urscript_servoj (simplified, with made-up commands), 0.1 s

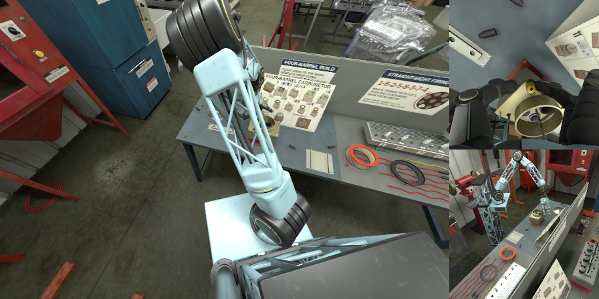R joints -32 38 -54 113 35 44 40, 651 -125 943, 2 -12 -99, 17 -98 13, 31, tips 0 -24 157, 30 122 159, 0 30 163, -30 124 158. Torso joints 476. Base. Camera 10 188 1615, 54 -12 -83, -22 -98 0
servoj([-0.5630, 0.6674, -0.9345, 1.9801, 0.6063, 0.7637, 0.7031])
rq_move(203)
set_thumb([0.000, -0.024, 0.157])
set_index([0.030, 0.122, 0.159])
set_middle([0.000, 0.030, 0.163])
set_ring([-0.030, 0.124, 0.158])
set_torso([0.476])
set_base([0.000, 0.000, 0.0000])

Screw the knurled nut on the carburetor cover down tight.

servoj([-0.5448, 0.6463, -0.9456, 2.0211, 0.6073, 0.7469, 0.6598])
rq_move(217)
set_index([0.030, 0.125, 0.156])
set_middle([0.000, 0.022, 0.160])
set_ring([-0.030, 0.125, 0.157])
set_base([0.000, 0.000, -0.0005])
